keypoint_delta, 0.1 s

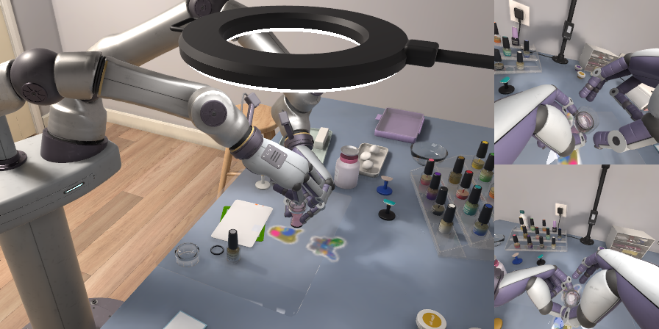R 98 513 720, 24 90 35, 84 -1 -54, 57, tips 17 15 137, 26 89 138, 5 89 138, -11 31 88. L 105 573 724, -44 62 -65, -88 -16 44, 0, tips 15 -34 136, 24 -68 137, 5 -32 79, -11 -28 70. Camera 641, 0 53 85, 100 0 0

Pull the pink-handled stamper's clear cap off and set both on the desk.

R501516501513499491486499508t500508499i500495500m500495499r500499498 L500500500t508471489i498528486m500500500r500500500
